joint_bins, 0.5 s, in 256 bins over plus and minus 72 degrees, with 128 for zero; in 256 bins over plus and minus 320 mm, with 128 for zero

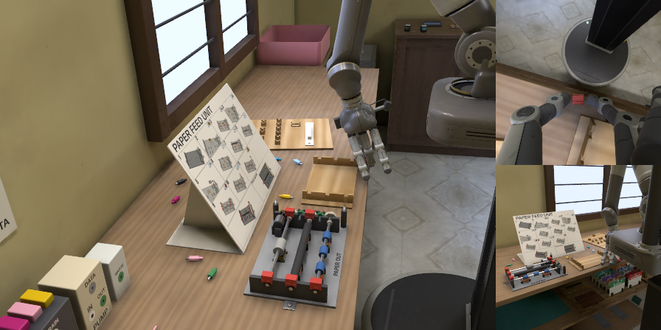R joints 6 33 5 139 -29 30 -99, 320 -38 25, -28 -11 -95, -35 94 -1, 29, tips 0 -27 176, 30 125 157, 0 25 178, -30 124 158. Torso joints 783. Base. Camera 146 1275 686, 35 -81 -46, -93 -37 -6

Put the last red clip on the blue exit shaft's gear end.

128 128 128 128 128 128 128 7 128 130 128 128 128 128 128 126 128 128 128 128 128 128 128 128
